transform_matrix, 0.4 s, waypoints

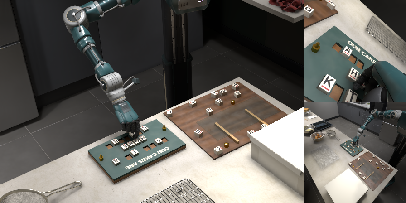R 448 -387 40, 0 0 -100, 96 27 1, 23, tips 15 20 125, 15 72 126, 7 44 65, -10 41 57, -22 40 52. Base. Camera 1990 -693 1268, -80 21 -57, 30 95 -7
matrix: -0.273 0.962 0.004 0.448 0.962 0.273 0.005 -0.387 0.003 0.005 -1.000 0.040; gripper: 0.023; thumb: 0.015 0.020 0.125; index: 0.015 0.072 0.126; middle: 0.007 0.044 0.065; ring: -0.010 0.041 0.057; little: -0.022 0.040 0.052
base: 0.000 0.000 0.000

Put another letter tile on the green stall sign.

matrix: -0.360 0.933 0.002 0.442 0.933 0.360 0.007 -0.371 0.006 0.004 -1.000 0.084; gripper: 0.025; thumb: 0.015 0.019 0.125; index: 0.015 0.074 0.125; middle: 0.007 0.044 0.073; ring: -0.010 0.041 0.065; little: -0.021 0.039 0.057
